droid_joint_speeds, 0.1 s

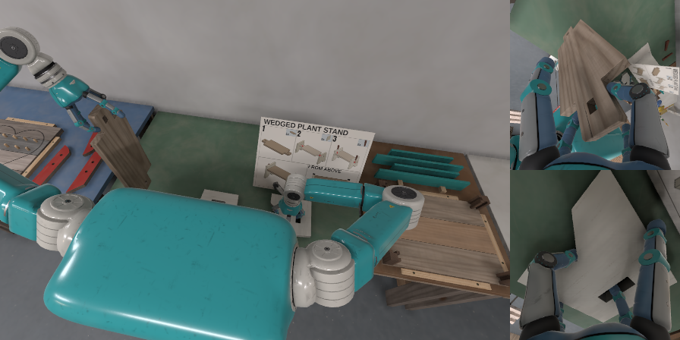R joints 59 58 -82 126 -116 76 -8, 321 -222 16, 0 -1 -100, 1 -100 1, 61, tips 0 -37 123, 87 0 116, 0 37 123, -86 0 116. L joints 59 98 -22 111 -44 99 46, 319 343 414, 0 -42 -91, 100 0 -1, 50, tips 0 31 122, 75 0 122, 0 -32 122, -75 0 122. Torso joints 481. Base. Camera -87 -145 878, 57 8 -82, 18 -98 2

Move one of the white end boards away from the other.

[0.00, 0.00, 0.00, 0.01, 0.00, 0.00, 0.01, 0.50, 0.000, -0.014, 0.001, 0.000, 0.000, 0.000, 0.000, 0.013, 0.001, 0.000, 0.000, 0.000, -0.01, 0.02, 0.01, 0.01, 0.01, -0.01, -0.01, 0.73, 0.000, 0.000, 0.000, 0.000, 0.000, 0.000, 0.000, 0.000, 0.000, 0.000, 0.000, 0.000, 0.000, 0.000, 0.000, 0.00]
